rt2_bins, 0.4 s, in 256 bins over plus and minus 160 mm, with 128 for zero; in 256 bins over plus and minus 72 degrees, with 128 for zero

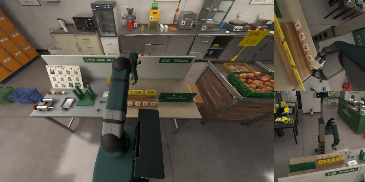R 33 -553 1082, 33 -15 -93, -40 87 -28, 29, tips 15 25 124, 24 69 125, 6 69 125. Base. Head -86 50. Camera -55 96 1710, 4 -64 -77, -100 -7 0

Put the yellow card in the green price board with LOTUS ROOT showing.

0 122 126 114 130 130 123 179 128 128 128 128 128 128 128 128 128 128 128 128 128 128
